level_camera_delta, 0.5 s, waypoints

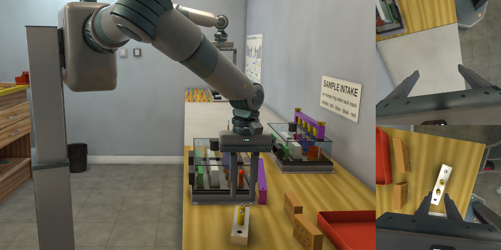R 147 387 894, 0 100 0, -100 0 0, 38. L 168 156 1890, 0 100 0, -100 0 6, 128. Base. Camera 483, 0 22 98, 100 0 0

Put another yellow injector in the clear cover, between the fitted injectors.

R501549501500500500500 L500500500500500500500 B500500500
